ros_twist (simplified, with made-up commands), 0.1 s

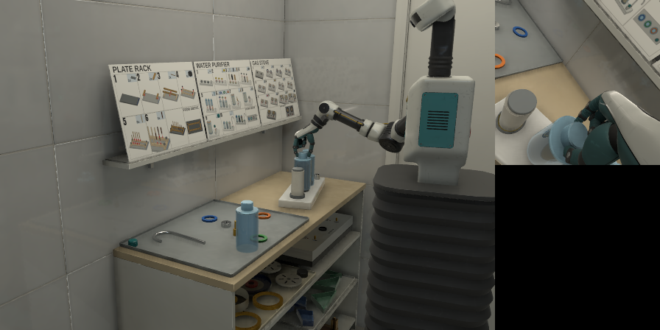R 513 -503 206, -1 0 -100, 97 24 -1, 20, tips 15 23 124, 15 71 125, 6 43 66, -10 40 59, -21 40 52. Base. Camera 16 1504 654, 34 -91 -24, -94 -35 0

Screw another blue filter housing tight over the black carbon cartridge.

twist: {linear: {x: 0.000, y: 0.000, z: 0.000}, angular: {x: 0.01, y: 0.05, z: -1.85}}
gripper: {position: 0.005}
thumb: {thumb_x: 0.000, thumb_y: 0.000, thumb_z: 0.000}
index: {index_x: 0.000, index_y: 0.000, index_z: 0.000}
middle: {middle_x: 0.000, middle_y: 0.000, middle_z: 0.000}
ring: {ring_x: 0.000, ring_y: 0.000, ring_z: 0.000}
little: {little_x: 0.000, little_y: 0.000, little_z: 0.000}
cmd_vel: {linear: {x: 0.000, y: 0.000}, angular: {z: 0.00}}
